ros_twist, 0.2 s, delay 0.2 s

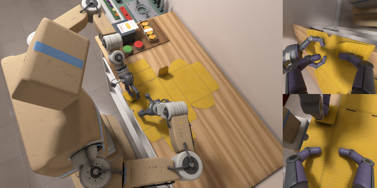R 355 -62 4, -10 49 -86, 98 21 1, 43, tips 0 -30 130, 0 30 130. L 323 -2 43, 10 -70 -71, -10 70 -70, 43, tips 0 30 131, 0 -30 131. Base. Camera 103 -357 936, 26 36 -90, 88 -48 6

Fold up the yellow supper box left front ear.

right_twist: {linear: {x: 0.002, y: -0.001, z: 0.009}, angular: {x: 0.00, y: 0.00, z: 0.00}}
right_gripper: {position: 0.047}
right_thumb: {thumb_x: 0.000, thumb_y: 0.000, thumb_z: 0.000}
right_index: {index_x: 0.000, index_y: 0.005, index_z: 0.000}
left_twist: {linear: {x: 0.070, y: 0.048, z: 0.114}, angular: {x: 0.09, y: 0.00, z: 0.04}}
left_gripper: {position: 0.045}
left_thumb: {thumb_x: 0.000, thumb_y: 0.005, thumb_z: -0.003}
left_index: {index_x: 0.000, index_y: 0.000, index_z: 0.000}
cmd_vel: {linear: {x: 0.000, y: 0.000}, angular: {z: 0.00}}
